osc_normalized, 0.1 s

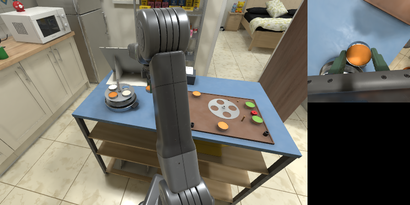R 528 298 136, 0 0 -100, -79 -62 0, 52. Base. Camera -90 32 616, 70 28 -66, 37 -93 0

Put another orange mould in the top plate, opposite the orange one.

[0.017, 0.151, 0.009, -0.006, 0.000, -0.010, 0.23, 0.000, 0.000, 0.000]
